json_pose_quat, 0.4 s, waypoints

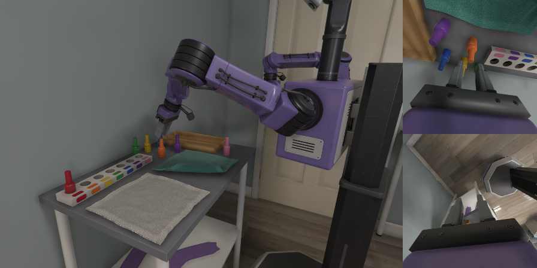R 371 -270 193, 1 0 -100, -98 18 -1, 34. L 582 272 107, 41 11 -91, -26 97 0, 30. Base. Camera -145 863 390, 62 -73 -29, -76 -65 2
{"right": {"position": [0.371, -0.270, 0.193], "rotation": [0.002, -0.642, 0.767, -0.004], "gripper": 0.034}, "left": {"position": [0.582, 0.272, 0.107], "rotation": [0.214, -0.128, 0.968, 0.029], "gripper": 0.030}, "base": [0.000, 0.000, 0.000]}

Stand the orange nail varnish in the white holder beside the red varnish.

{"left": {"position": [0.582, 0.272, 0.073], "rotation": [0.215, -0.127, 0.968, 0.029]}}
